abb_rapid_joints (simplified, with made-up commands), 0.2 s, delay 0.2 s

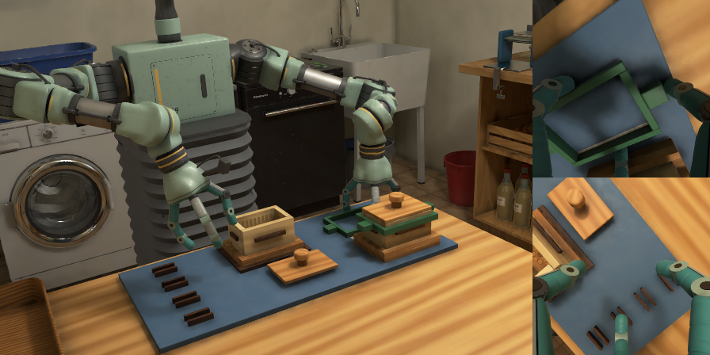R joints 104 37 -113 100 -103 62 -65, 566 -133 135, 24 28 -93, 36 -91 -19, 92, tips 0 -54 147, 46 27 147, -47 27 147. L joints 58 52 -61 102 -149 118 94, 480 313 26, 0 0 -100, 0 100 0, 118, tips 0 63 147, 59 -34 147, -61 -35 147. Torso joints 340. Base. Camera 1539 -467 622, -85 40 -35, 45 89 -8
T_ROB_R: MoveAbsJ [104.0,37.5,-112.6,100.3,-102.9,61.7,-64.6], v10, fine, tool0;
T_ROB_R: g_MoveTo 91.8;
T_ROB_R: Set_thumb [0.0,-54.1,146.9];
T_ROB_R: Set_index [46.2,27.4,147.0];
T_ROB_R: Set_middle [-46.6,27.3,146.9];
T_ROB_L: MoveAbsJ [57.7,51.6,-61.1,102.0,-148.7,118.4,94.0], v10, fine, tool0;
T_ROB_L: g_MoveTo 118.4;
T_ROB_L: Set_thumb [0.0,63.1,146.7];
T_ROB_L: Set_index [59.5,-33.8,146.5];
T_ROB_L: Set_middle [-60.9,-34.8,146.8];
Set_torso [339.9];
Set_base [0.0,0.0,0.0];

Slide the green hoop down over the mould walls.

T_ROB_R: MoveAbsJ [103.7,37.7,-112.2,98.7,-101.0,62.0,-68.3], v40, fine, tool0;
T_ROB_R: g_MoveTo 92.6;
T_ROB_R: Set_thumb [0.0,-53.8,146.8];
T_ROB_R: Set_index [46.5,27.5,147.0];
T_ROB_R: Set_middle [-47.0,27.4,146.9];
T_ROB_L: g_MoveTo 98.9;
T_ROB_L: Set_thumb [0.0,54.0,147.7];
T_ROB_L: Set_index [43.2,-24.7,148.5];
T_ROB_L: Set_middle [-45.5,-26.7,148.8];
Set_base [0.2,0.0,0.0];
